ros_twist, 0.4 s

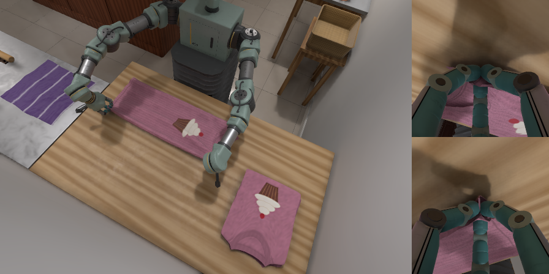R 584 -300 26, -34 0 -94, -82 -50 29, 3, tips 0 -10 147, 6 4 148, -10 5 147. L 591 342 27, -34 0 -94, 81 -50 -30, 2, tips 0 8 147, 6 -4 147, -10 -6 147. Base. Camera 963 391 1003, -43 -15 -89, -45 89 7

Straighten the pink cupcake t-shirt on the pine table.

right_twist: {linear: {x: 0.009, y: -0.001, z: -0.002}, angular: {x: 0.00, y: -0.03, z: 0.00}}
right_gripper: {position: 0.029}
right_thumb: {thumb_x: 0.000, thumb_y: 0.000, thumb_z: 0.000}
right_index: {index_x: 0.000, index_y: 0.000, index_z: 0.000}
right_middle: {middle_x: 0.000, middle_y: 0.000, middle_z: 0.000}
left_twist: {linear: {x: 0.011, y: -0.001, z: -0.003}, angular: {x: 0.00, y: -0.01, z: 0.00}}
left_gripper: {position: 0.026}
left_thumb: {thumb_x: 0.000, thumb_y: 0.000, thumb_z: 0.000}
left_index: {index_x: 0.000, index_y: 0.000, index_z: 0.000}
left_middle: {middle_x: 0.000, middle_y: 0.000, middle_z: 0.000}
cmd_vel: {linear: {x: 0.000, y: 0.000}, angular: {z: 0.000}}
